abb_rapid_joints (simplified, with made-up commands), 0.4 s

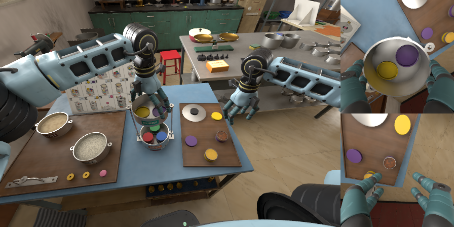R joints 107 80 -104 114 -86 98 -58, 394 -373 176, -10 -7 -99, 3 -100 7, 62, tips 18 -39 131, 19 39 131, -19 38 131, -19 -39 131. L joints 102 4 -90 71 -79 95 -74, 487 -40 238, 0 0 -100, -77 -63 0, 112, tips 19 70 128, 19 -73 127, -19 -73 127, -19 72 127. Torso joints 663. Base. Head -15 48. Camera 130 -22 581, 64 -17 -75, -26 -97 0
T_ROB_R: MoveAbsJ [107.4,79.6,-104.3,113.8,-86.5,98.4,-57.8], v10, fine, tool0;
T_ROB_R: g_MoveTo 61.7;
T_ROB_R: Set_thumb [18.4,-38.6,131.3];
T_ROB_R: Set_index [18.6,39.2,131.0];
T_ROB_R: Set_middle [-18.6,38.4,131.3];
T_ROB_R: Set_ring [-18.6,-38.6,131.2];
T_ROB_L: MoveAbsJ [102.1,4.2,-90.1,70.5,-79.0,94.9,-74.0], v10, fine, tool0;
T_ROB_L: g_MoveTo 111.7;
T_ROB_L: Set_thumb [18.7,70.3,127.7];
T_ROB_L: Set_index [18.6,-73.0,126.7];
T_ROB_L: Set_middle [-18.6,-72.9,126.7];
T_ROB_L: Set_ring [-18.6,71.7,127.4];
Set_torso [663.2];
Set_base [0.0,0.0,0.0];
Set_head [-14.8,48.1];

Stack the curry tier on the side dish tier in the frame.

T_ROB_R: MoveAbsJ [107.4,79.5,-104.3,113.8,-86.4,98.4,-57.7], v10, fine, tool0;
T_ROB_R: Set_thumb [18.4,-38.8,131.3];
T_ROB_R: Set_index [18.6,38.9,131.7];
T_ROB_R: Set_middle [-18.6,38.7,131.3];
T_ROB_R: Set_ring [-18.6,-38.8,131.2];
T_ROB_L: MoveAbsJ [99.6,5.0,-91.8,72.5,-80.7,92.0,-73.3], v30, fine, tool0;
T_ROB_L: Set_thumb [17.5,43.5,133.8];
T_ROB_L: Set_index [19.6,-29.9,133.9];
T_ROB_L: Set_middle [-17.6,-31.6,133.9];
T_ROB_L: Set_ring [-17.6,30.0,134.4];
Set_base [0.0,-0.1,0.0];
